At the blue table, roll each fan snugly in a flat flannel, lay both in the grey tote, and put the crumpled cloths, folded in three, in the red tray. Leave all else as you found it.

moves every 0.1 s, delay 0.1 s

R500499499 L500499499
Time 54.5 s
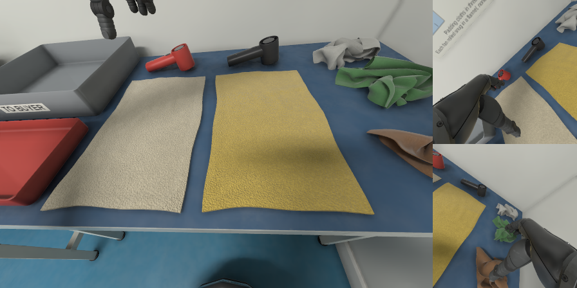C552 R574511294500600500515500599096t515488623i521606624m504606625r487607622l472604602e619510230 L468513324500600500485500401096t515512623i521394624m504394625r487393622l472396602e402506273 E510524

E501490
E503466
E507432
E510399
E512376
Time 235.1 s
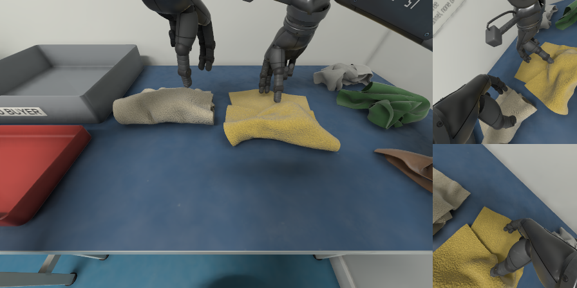C548 R536551340500593464500536593091t515494625i524599625m506601625r490540566l479539560e585517275 L492533328500600500464500407060t515491625i523416625m507416625r490459566l479461560e416509271 E500520

R498498488491500500500
R499499488492500500500
R499501489494500500500
R499502490495500500500
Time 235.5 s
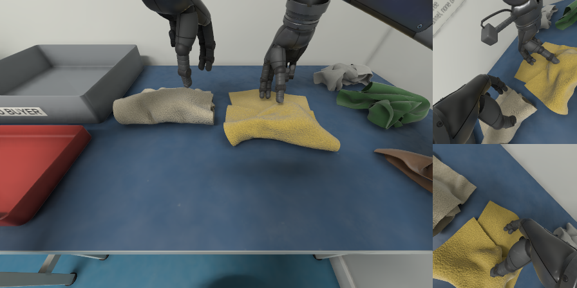C548 R535550335500588453500547588091t515494625i524599625m506600625r490540566l479539560e582516276 L492533328500600500464500407060t515491625i523416625m507416625r490459566l479461560e416509271 E500520

R499503490496500500500
R499503490496500500500
R499503490497500500500
R499502490498500500500
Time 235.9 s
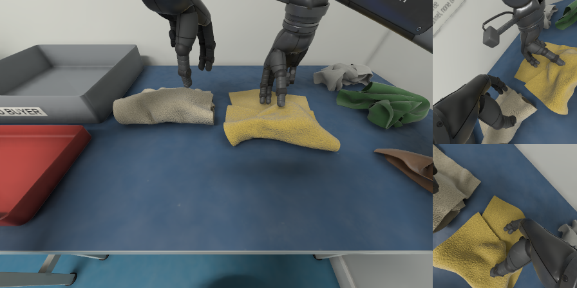C548 R535551332500585448500552585091t515494625i524599625m506600625r490540566l479539560e583517276 L492533328500600500464500407060t515491625i523416625m507416625r490459566l479461560e416509271 E500520

R500501490
R500500489
R500499489
R500499489
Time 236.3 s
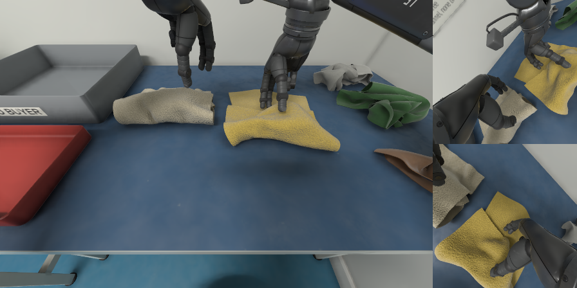C548 R534552328500585447500553585091t515494625i524599625m506600625r490540566l479539560e585518275 L492533328500600500464500407060t515491625i523416625m507416625r490459566l479461560e416509271 E500520

R500499490
R500499489
R500499489
R500499489
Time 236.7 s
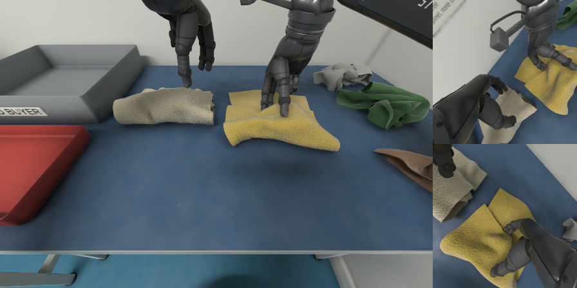C548 R534552324500585447500553585091t515494625i524600625m506600625r490540566l479539560e588517274 L492533328500600500464500407060t515491625i523416625m507416625r490459566l479461560e416509271 E500520

R500499489
R500499491
R500499493
hold
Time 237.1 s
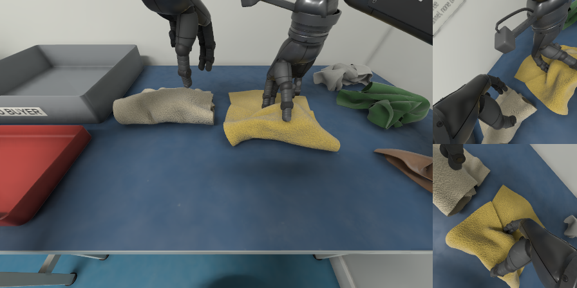C548 R534552321500585447500553585091t515494625i524600625m506600625r490540566l479539560e591518273 L492533328500600500464500407060t515491625i523416625m507416625r490459566l479461560e416509271 E500520

hold
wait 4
R500500498
hold
hold
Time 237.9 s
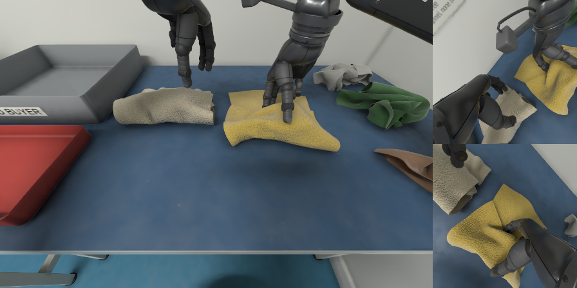C548 R535552320500584446500554584091t515494625i524600625m506600625r490540566l479539560e591518273 L492533328500600500464500407060t515491625i523416625m507416625r490459566l479461560e416509271 E500520

R500499499i500499500
R500499501t500505500i500495500m500495500
R499498502
R498498503i500495500m500495500
R498498503t500504500i500495500m500495500
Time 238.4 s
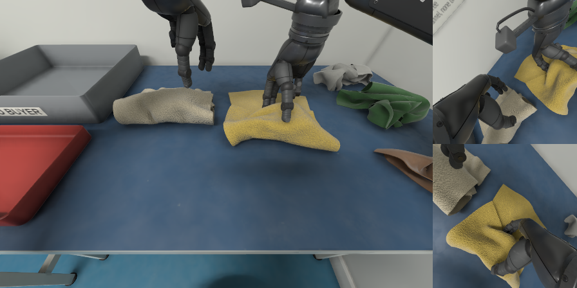C548 R534552321500584446500554584082t515498625i524595625m506595625r490540566l479539560e591518273 L492533328500600500464500407060t515491625i523416625m507416625r490459566l479461560e416509271 E500520

R499499503t500504500i500495500m500495500
R499499502t500504500i500495500m500495500
R499499502t500504500i500495500m500495500
R498498503t500504500i500495500m500495500
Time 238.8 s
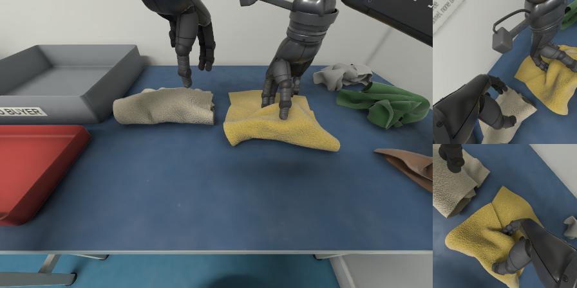C548 R534552322500584446500554584071t515503625i524589625m506590625r490540566l479539560e590518274 L492533328500600500464500407060t515491625i523416625m507416625r490459566l479461560e416510271 E500520

R499498503t500504500i500495500m500495500
R499498503t500504500i500495500m500495500
R499499502t500504500i500495500m500495500
R499499502t500504500i500495500m500495500
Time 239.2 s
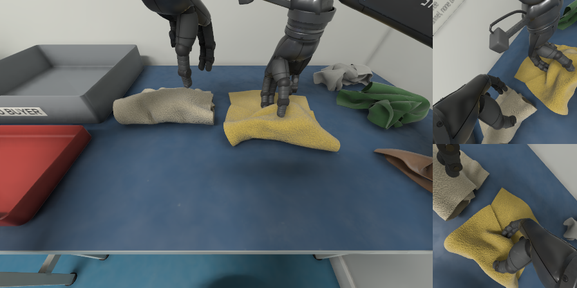C548 R534552324500584446500554584061t515507625i524582625m506583625r490540566l479539560e588517274 L492533328500600500464500407060t515491625i523416625m507416625r490459566l479461560e416509271 E500520

R499499502t500504500i500495500m500495500
Rt500504500i500495500m500495500
R500499501t500504500i500495500m500495500
R500499501t500504500i500495500m500495500
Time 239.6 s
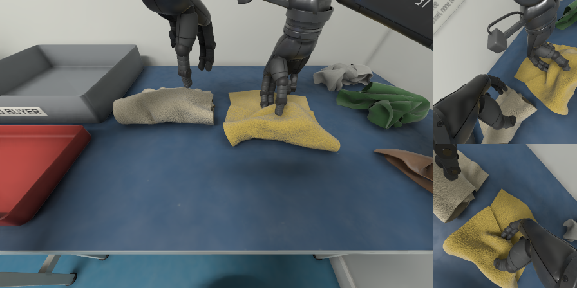C548 R533552324500584446500554584050t515512625i524576625m506577625r490540566l479539560e587517275 L492533328500600500464500407060t515491625i523416625m507416625r490459566l479461560e416509271 E500520

R500499502t500504500i500495500m500495500
R500499502t500505500i500495500m500495500
R500499502t500505500i500495500m500495500
R500499501t500505500i500495500m500495500
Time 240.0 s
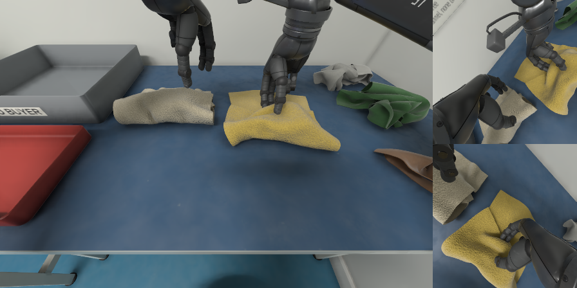C548 R533552326500584446500554584039t515517625i524570625m506571625r490540566l479539560e586518275 L492533328500600500464500407060t515491625i523416625m507416625r490459566l479461560e416509271 E500520

R500499501t500505500i500495500m500495500
R500499501t500506500i500495500m500495500
R500500501t500506500i500495500m500495500
Rt500506500i500495500m500495500
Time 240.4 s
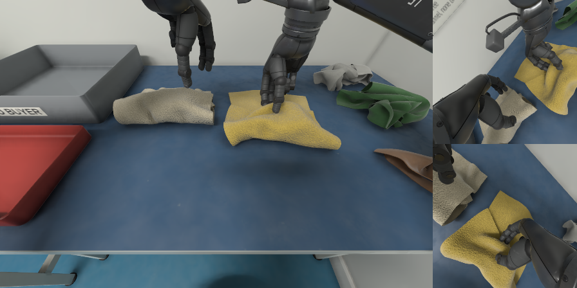C548 R533552326500584446500554584027t515523625i524564625m506565625r490540566l479539560e586518275 L492533328500600500464500407060t515491625i523416625m507416625r490459566l479461560e416509271 E500520

R500501500t500506500i500495500m500495500
Rt499506500i500495500m500495500
Rt499507500i500494500m500495500
R500500500t499507500i500494500m500495500
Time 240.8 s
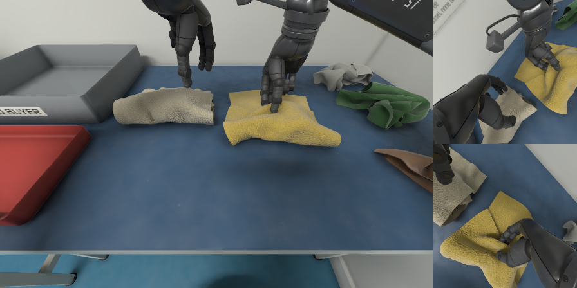C548 R533552327500584446500554584015t516528625i524558626m506559626r490540566l479539560e586518276 L492533328500600500464500407060t515491625i523416625m507416625r490459566l479461560e416510271 E500520

R500501500t499508499i500494500m500494500
Rt499509499i500494500m500494500
R500500499t499508499i500493499m500494500
Rt499503499m500493499
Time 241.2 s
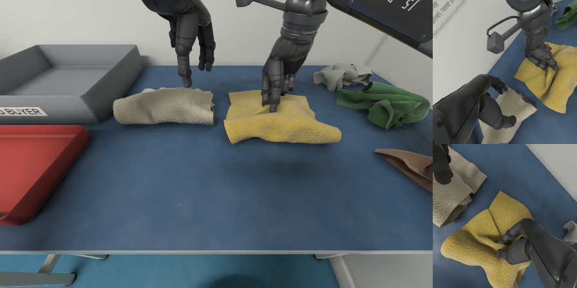C548 R533553327500584446500554584005t516533626i525552626m506553626r490540566l479539560e585518276 L492533328500600500464500407060t515491625i523416625m507416625r490459566l479461560e416510271 E500520

Rt500512497i498494498m499495497
Rt502526490i496488495m499489493r500500497l500500498
Rt504538483i494483492m498484490l501500497
Rt504540480i493482491m498482489r500500497
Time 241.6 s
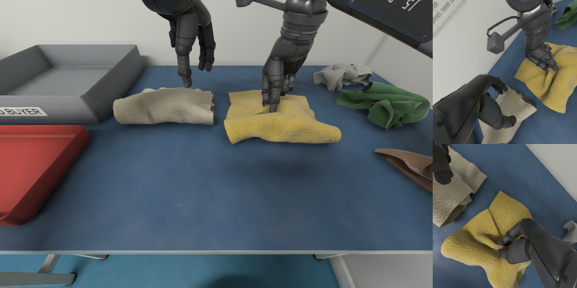C548 R533553327500584446500554584001t516534625i525549625m508551626r490540565l479539559e585518276 L492533328500600500464500407060t515491625i523416625m507416625r490459566l479461560e416510271 E500520

Rr500500497l501501497
Ri494482491r500500497
Rr500500497l500500498
Rt504539481r500500497l500500498
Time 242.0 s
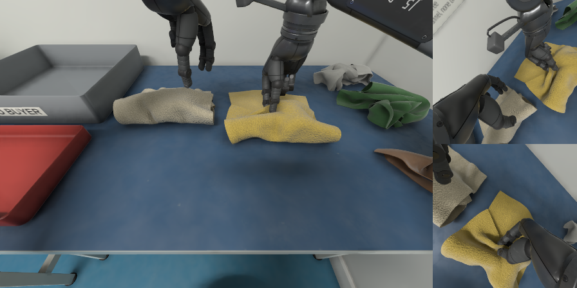C548 R533553327500584446500554584000t516535625i524549625m506550626r490540561l479540555e585518276 L492533328500600500464500407060t515491625i523416625m507416625r490459566l479461560e416510271 E500520

Rl500500498
R500497499501500500500r500501497l500501498
R500492498503499500500l500501498
R500485497505499500500
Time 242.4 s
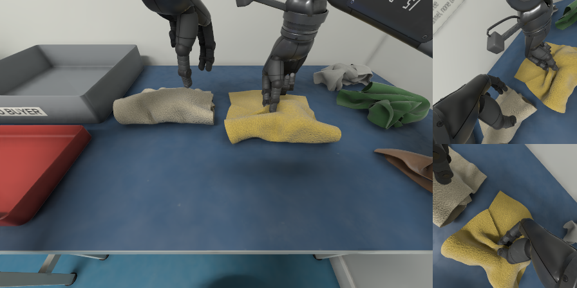C548 R533553327500585447500553585000t516535625i524549625m505550626r490541558l479540553e586518276 L492533328500600500464500407060t515491625i523416625m507416625r490459566l479461560e416509271 E500520

R500479496507499501500r500501499l500501499e504490494
R500477495507498501500l500501499e505489492
R500477494508497501500r499501499e506489492
R500480492507497501500r499501499
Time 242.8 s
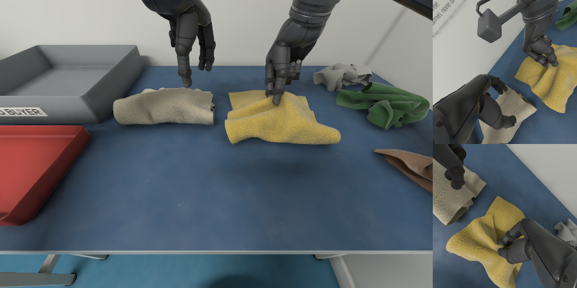C548 R533545326500589454497546589000t516535625i524549625m505550626r490542557l478542551e587514273 L492532328500600500464500407060t515491625i523416625m507416625r490459566l479461560e416509271 E500520

R500479490508497502500
R499480486508497502500r500501499
R499481483508496502500
R499482481507495502500
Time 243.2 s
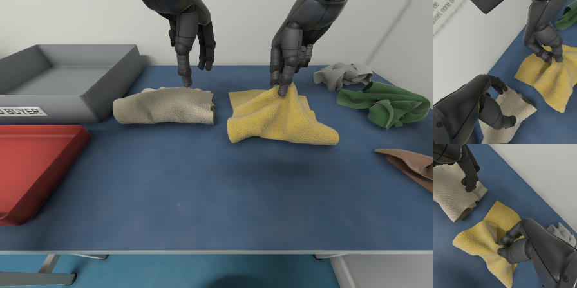C548 R533538323500593464493536593000t516535625i524549625m505550626r490542556l478542551e592511270 L492532328500600500464500407060t515491625i523416625m507416625r490459566l479461560e416509271 E500520

R498483478507495502500
R498486476506495502500
R498489476506495501500
R499493477505494501500
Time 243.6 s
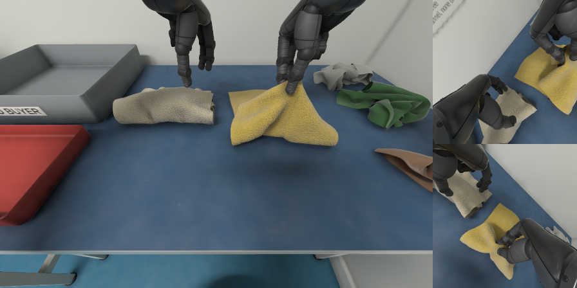C548 R533533315500596473486527595000t516535625i524549625m505550626r490543556l478542551e597509265 L492533328500600500464500407060t515491625i523416625m507416625r490459566l479461560e416509271 E500520

R498496477505494501500
R498499477504494502500
R498501477504494502500e513504492
R499503476503493502500e513503491
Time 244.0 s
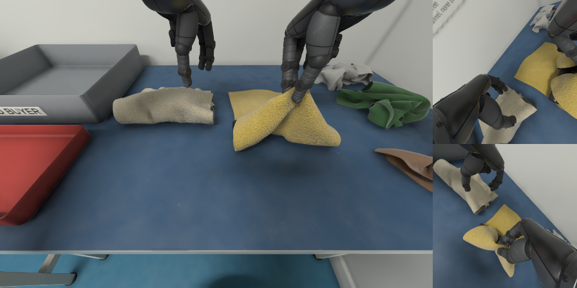C548 R532532307500598479478520595000t516535625i524549625m505550626r490543556l478542551e603510262 L492533328500600500464500407060t515491625i523416625m507416625r490459566l479461560e416509271 E500520

R498504476503493501500
R498505476503493501500
R498507477503493501500m499483489
R498507478503493501500
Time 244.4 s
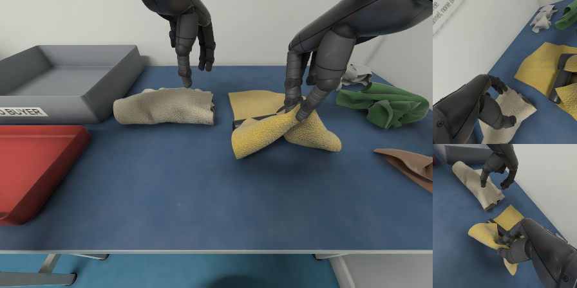C548 R532535298500599484469516594000t517535625i524549625m505550626r490543556l478542551e608511258 L492533328500600500464500407060t515491625i523416625m507416625r490459566l479461560e416510271 E500520

R498507479503493501500
R498508479502493501500
R498510480502493501500
R497512481502493501500
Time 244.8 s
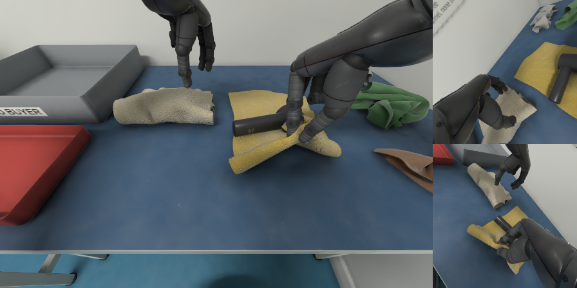C548 R531538290500599487460512591000t517535625i524550626m506550626r490543556l478542551e612514255 L492533328500600500464500407060t515491625i523416625m507416625r490459566l479461560e416510271 E500520

R497514482502493501500
R498515483502493501500
R498516484502493501500e508508494
R498518485501494501500
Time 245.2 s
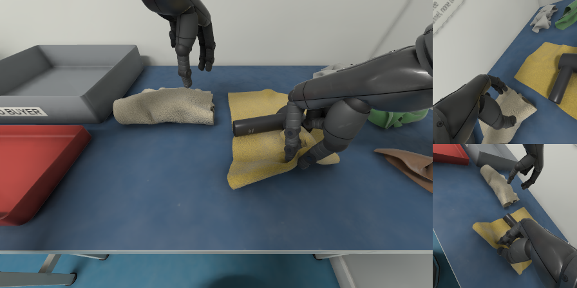C548 R530544284500600491452508587000t517535625i525550626m506550626r490543556l478542551e616517254 L492533328500600500464500407060t515491625i523416625m507416625r490459566l479461560e416510271 E500520

R497518486501494501500
R498518488500494501500
R498518489500494500500
R498517491500495500500
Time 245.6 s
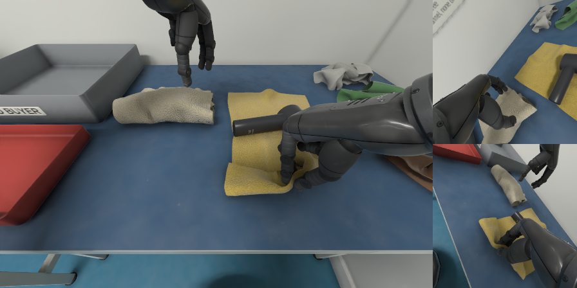C548 R530551279500600492445507583000t517535625i525550626m506550626r490543556l478542551e619520251 L492532328500600500464500407060t515491625i523416625m507416625r490459566l479461560e416509271 E500520

R498514493500496500500
R499509495500497500500
hold
hold
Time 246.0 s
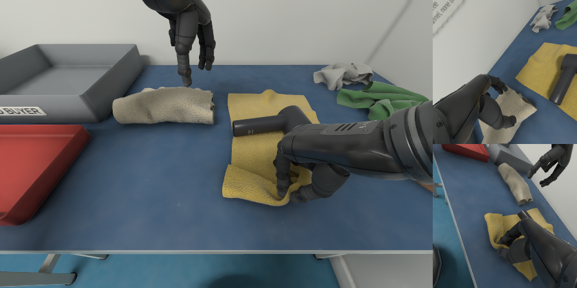C548 R529556277500600492441507580000t517535625i525550626m506550625r490543556l478542551e620524251 L492532328500600500464500407060t515491625i523416625m507416625r490459566l479461560e416509271 E500520

R499499499
hold
L501499499
L507499497499498500500t500495500i500502500m500502500r500500499l500500499
R500498499 L515499494497495500500t500499500i500501500m500501500l500499500
R500497499 L525500491496492500500t500496500i500502500m500502500
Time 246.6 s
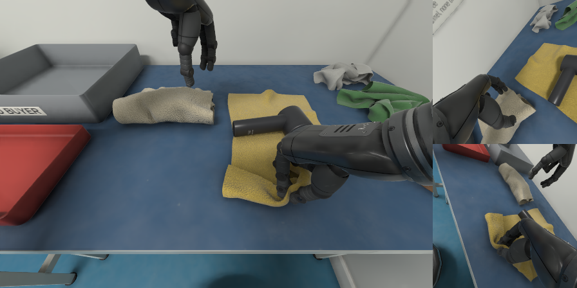C548 R529556277500600492441507580000t517535625i525550626m506550625r490543556l478542551e620524251 L493532327500600499465499406057t515489625i523417625m507417625r490459566l479461559e417509271 E500520

R500495499500500501500 L533501490495489500500t500501500i500499500m500500501l500500501e534489505
R500494499 L535503489495488501500e538488504
R500494499 L533503489495488501500t500502500i500499500m500499500
R500494499 L529504489495489501500
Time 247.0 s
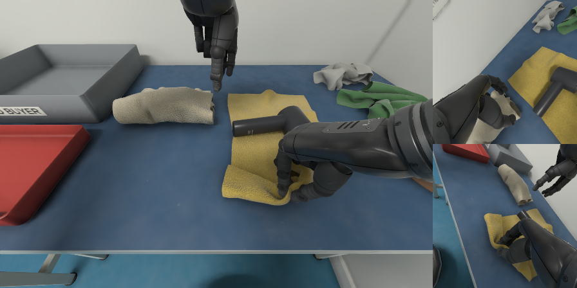C548 R529555277500600492441507580000t517535625i525550626m506550625r490543556l478542551e620524251 L505534324500600492479492403057t515489625i523417625m507417626r490459566l479461560e428505273 E500520

R500493499 L526506489496490500500
R500492499 L523507489496491501500
R500492499 L521507490497491501500
R500491499 L520509490497491501500
